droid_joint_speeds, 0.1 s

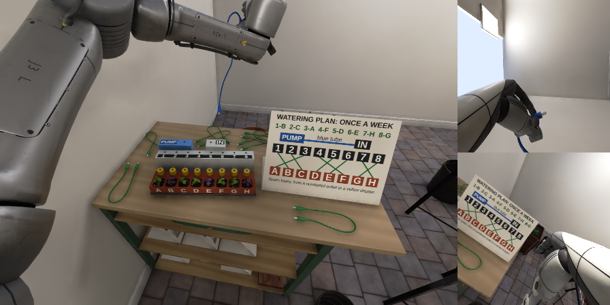R joints 37 134 -43 136 96 -33 36, 451 -490 316, 0 0 -100, 100 0 0, 74, tips 9 -10 133, 17 112 134, 7 47 81, -11 44 71. L joints 114 34 -110 74 32 -66 57, 887 96 500, 62 67 -41, -78 44 -45, 0, tips 18 -40 122, 19 -60 123, 7 -48 67, -11 -46 60. Torso joints 695. Base. Head 10 42. Camera 137 11 600, 73 12 -67, 17 -99 0

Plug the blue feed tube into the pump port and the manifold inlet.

[0.00, 0.00, 0.00, 0.00, 0.00, 0.00, 0.00, 0.29, 0.000, 0.000, 0.000, 0.000, 0.000, 0.000, 0.000, 0.000, 0.000, 0.000, 0.000, 0.000, 0.19, 0.00, -0.02, 0.23, 0.44, -0.13, -0.67, 1.00, 0.000, 0.000, 0.000, 0.000, 0.000, 0.000, 0.000, 0.000, 0.000, 0.000, 0.000, 0.000, 0.000, 0.000, 0.000, 0.00, 0.00, 0.00]
